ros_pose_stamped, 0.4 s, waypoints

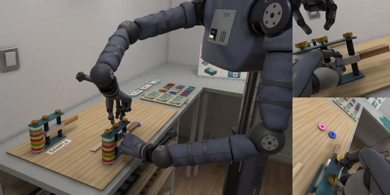R 467 -73 1020, 0 0 -100, -68 -73 0, 30, tips 15 25 124, 24 69 125, 6 70 125, -10 40 66, -21 39 59. L 415 -59 892, 3 -69 -73, -64 54 -54, 0, tips 33 -78 94, 29 -110 121, 6 -40 64, -10 -37 59, -22 -38 54. Camera 623 767 1423, -29 -89 -35, -96 29 4
right_pose: {position: {x: 0.4668, y: -0.0731, z: 1.0204}, orientation: {x: -0.931, y: 0.365, z: -0.001, w: 0.000}}
right_gripper: {position: 0.0298}
right_thumb: {thumb_x: 0.0151, thumb_y: 0.0246, thumb_z: 0.1241}
right_index: {index_x: 0.0240, index_y: 0.0692, index_z: 0.1251}
right_middle: {middle_x: 0.0061, middle_y: 0.0696, middle_z: 0.1251}
right_ring: {ring_x: -0.0098, ring_y: 0.0400, ring_z: 0.0659}
right_little: {little_x: -0.0211, little_y: 0.0393, little_z: 0.0594}
left_pose: {position: {x: 0.4153, y: -0.0590, z: 0.8921}, orientation: {x: 0.323, y: -0.871, z: 0.353, w: 0.112}}
left_gripper: {position: 0.0000}
left_thumb: {thumb_x: 0.0325, thumb_y: -0.0783, thumb_z: 0.0943}
left_index: {index_x: 0.0294, index_y: -0.1103, index_z: 0.1213}
left_middle: {middle_x: 0.0055, middle_y: -0.0401, middle_z: 0.0639}
left_ring: {ring_x: -0.0097, ring_y: -0.0373, ring_z: 0.0588}
left_little: {little_x: -0.0222, little_y: -0.0376, little_z: 0.0545}

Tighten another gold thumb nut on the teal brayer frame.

right_pose: {position: {x: 0.4701, y: -0.0741, z: 1.0096}, orientation: {x: -0.931, y: 0.364, z: 0.000, w: 0.000}}
right_gripper: {position: 0.0300}
right_thumb: {thumb_x: 0.0150, thumb_y: 0.0247, thumb_z: 0.1241}
right_index: {index_x: 0.0245, index_y: 0.0693, index_z: 0.1251}
right_middle: {middle_x: 0.0062, middle_y: 0.0701, middle_z: 0.1252}
right_ring: {ring_x: -0.0098, ring_y: 0.0404, ring_z: 0.0658}
right_little: {little_x: -0.0208, little_y: 0.0393, little_z: 0.0595}
left_pose: {position: {x: 0.4138, y: -0.0567, z: 0.8791}, orientation: {x: 0.330, y: -0.876, z: 0.333, w: 0.116}}
left_thumb: {thumb_x: 0.0329, thumb_y: -0.0781, thumb_z: 0.0943}
left_index: {index_x: 0.0220, index_y: -0.0837, index_z: 0.1265}
left_middle: {middle_x: 0.0056, middle_y: -0.0401, middle_z: 0.0638}
left_ring: {ring_x: -0.0097, ring_y: -0.0374, ring_z: 0.0586}
left_little: {little_x: -0.0216, little_y: -0.0368, little_z: 0.0548}
